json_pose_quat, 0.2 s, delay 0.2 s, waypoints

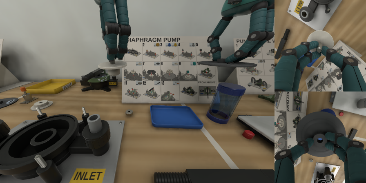R 455 -233 198, 1 0 -100, -96 -26 -1, 23, tips 0 -22 145, 12 18 146, -12 18 146. L 420 51 206, 0 -1 -100, 87 50 0, 0, tips 0 9 144, 12 -12 147, -12 -5 144. Base. Head 0 25. Camera 200 -1 215, 91 0 -42, 0 -100 0
{"right": {"position": [0.455, -0.233, 0.198], "rotation": [0.002, -0.795, 0.607, -0.007], "gripper": 0.023, "thumb": [0.000, -0.022, 0.145], "index": [0.012, 0.018, 0.146], "middle": [-0.012, 0.018, 0.146]}, "left": {"position": [0.420, 0.051, 0.206], "rotation": [0.002, 0.502, 0.865, -0.004], "gripper": 0.000, "thumb": [0.000, 0.009, 0.144], "index": [0.012, -0.012, 0.147], "middle": [-0.012, -0.005, 0.144]}, "base": [0.000, 0.000, 0.000], "head": [0.000, 0.438]}

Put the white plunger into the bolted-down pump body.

{"right": {"position": [0.429, -0.165, 0.207], "rotation": [-0.001, -0.791, 0.611, -0.004], "gripper": 0.009, "thumb": [0.000, -0.015, 0.143], "index": [0.012, 0.012, 0.144], "middle": [-0.012, 0.013, 0.144]}, "left": {"position": [0.418, 0.050, 0.207], "rotation": [0.002, 0.502, 0.865, -0.006], "thumb": [0.000, 0.006, 0.143], "index": [0.012, -0.005, 0.144]}, "head": [0.002, 0.437]}
